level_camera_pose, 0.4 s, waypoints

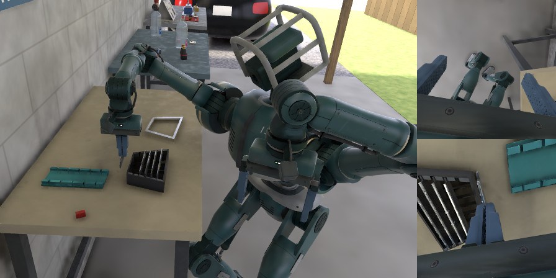R -219 564 906, -1 100 5, -100 -1 -3, 2. L 152 414 512, 0 100 0, -93 0 36, 110. Base. Camera 656, 4 48 87, 100 -7 0
R445641477499600505400499497002 L538604378500600500407500536110 B500500500

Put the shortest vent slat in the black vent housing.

R454643479499600505400499497000
